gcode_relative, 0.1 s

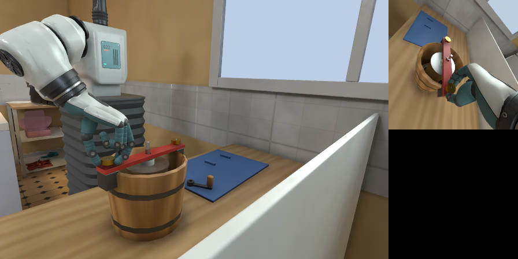R 587 -307 200, 0 0 -100, 39 92 0, 23, tips 14 26 125, 24 65 126, 6 64 125, -10 41 66, -21 39 60. Base. Camera 986 -513 366, -62 75 -23, 76 65 4

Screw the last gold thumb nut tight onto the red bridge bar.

G91 G1 X0.3 Y-0.4 Z0.0 A-0.2 B0.1 C-7.6 S8.5
M100 (thumb) 0.2 3.8 -0.4
M100 (index) -0.4 1.4 -0.2
